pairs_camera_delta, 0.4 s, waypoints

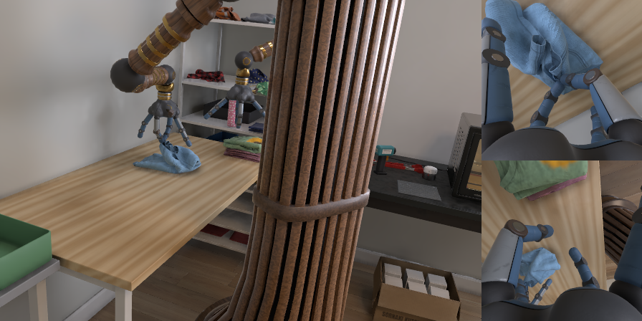R -13 -173 1929, -10 95 31, 8 32 -94, 49, tips 0 -34 178, 145 0 158, 0 35 179, -146 0 157. L -341 -92 1837, -9 95 31, -35 26 -90, 0, tips 0 11 175, 128 0 172, -1 -6 172, -115 0 177. Base. Camera 1427, 9 -94 -32

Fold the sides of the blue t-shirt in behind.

R: position x=+0 y=+0 z=+0 grip=+1 thumb thumb_x=+0 thumb_y=+0 thumb_z=+0 index index_x=+0 index_y=+0 index_z=+0 middle middle_x=+0 middle_y=+0 middle_z=+0 ring ring_x=+0 ring_y=+0 ring_z=+0 | L: position x=-4 y=+2 z=+2 rotation rx=+0.2 ry=-0.1 rz=+0.2 thumb thumb_x=+0 thumb_y=-15 thumb_z=-10 index index_x=+2 index_y=+0 index_z=-1 middle middle_x=+1 middle_y=+17 middle_z=-13 ring ring_x=-1 ring_y=+0 ring_z=+0 | base forward=+0 left=+0 turn_left=+0.0
